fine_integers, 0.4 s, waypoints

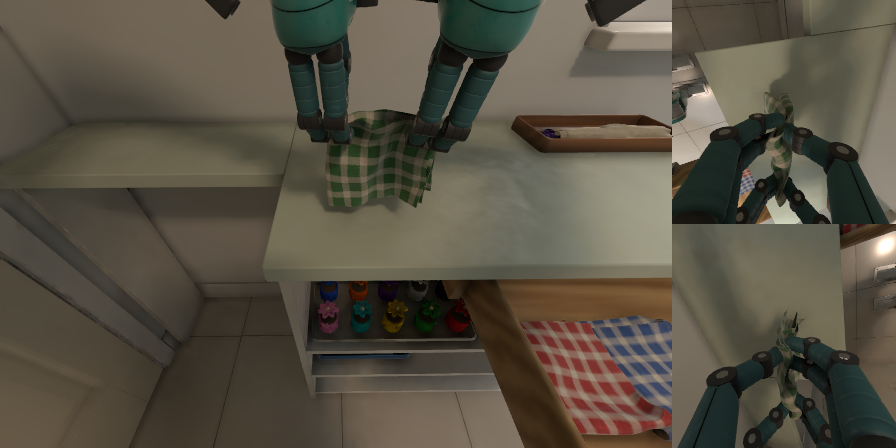R 440 -90 941, 36 2 -93, -92 18 -35, 0, tips 0 -7 142, 12 9 145, -12 8 145. L 457 -1 938, 31 -13 -94, 93 -18 33, 0, tips 0 4 141, 12 -8 144, -12 -9 145. Base. Head 0 44. Camera 190 0 1046, 72 0 -69, 0 -100 0
44009,-9022,94068,-18125,21744,-3077,0,0,-742,14196,1151,918,14498,-1152,837,14455,45683,-105,93756,21988,17834,2295,0,0,381,14094,1151,-760,14442,-1151,-909,14504,0,0,0,6,7674

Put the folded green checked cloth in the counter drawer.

44657,-9282,93986,-19218,20124,-3469,0,0,1018,13270,1152,-659,13782,-1151,-689,13767,45108,114,93738,20473,19026,3080,0,0,-1022,13261,1151,648,13749,-1152,736,13701,72,62,-1,10,7674
